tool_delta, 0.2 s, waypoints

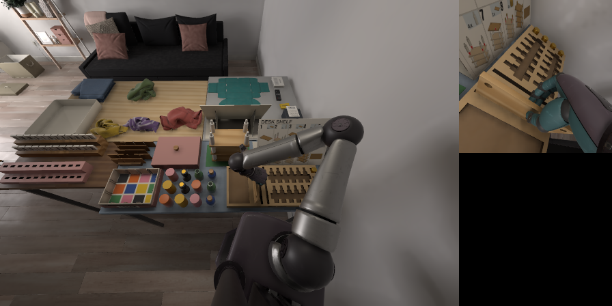R 139 752 313, -4 100 0, 100 4 1, 13, tips 16 32 124, 24 60 125, 7 61 125, -9 40 60, -21 38 55. Camera 868, 0 84 53, 100 0 0

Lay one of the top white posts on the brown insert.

R501500483500500500501t499500500i500501500m500500500r500500504l500500503
